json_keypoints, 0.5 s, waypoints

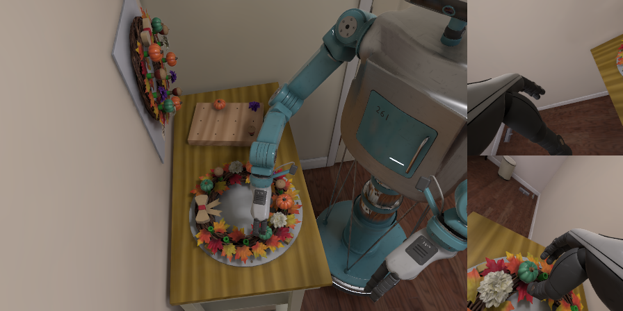R 496 -83 129, 0 1 -100, 75 66 1, 49, tips 15 15 124, 21 78 125, 4 79 126. L 422 250 357, 0 0 -100, -100 0 0, 96, tips 15 12 123, 21 -106 124, 4 -106 125. Base. Camera 743 291 1046, -27 -55 -79, -83 55 -10
{"right": {"points": [496.3, -84.5, 249.1, 470.7, -105.8, 128.8, 522.2, -60.2, 129.5], "thumb": [15.4, 14.5, 124.4], "index": [20.6, 77.9, 125.5], "middle": [3.6, 78.7, 125.7]}, "left": {"points": [421.7, 250.3, 476.9, 363.6, 250.2, 356.9, 479.6, 250.2, 356.8], "thumb": [15.2, 12.0, 123.1], "index": [21.2, -105.7, 124.2], "middle": [4.1, -106.2, 125.3]}, "base": [0.0, 0.0, 0.000]}

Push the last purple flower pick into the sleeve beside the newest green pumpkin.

{"right": {"points": [431.1, -240.2, 349.5, 395.0, -255.8, 229.6, 466.2, -223.5, 229.4], "thumb": [15.4, 10.4, 124.4], "index": [20.7, 83.1, 125.5], "middle": [4.5, 83.7, 125.7]}, "left": {"points": [421.5, 249.9, 477.1, 363.4, 249.9, 357.1, 479.4, 249.9, 357.0]}, "base": [0.1, 0.0, 0.000]}
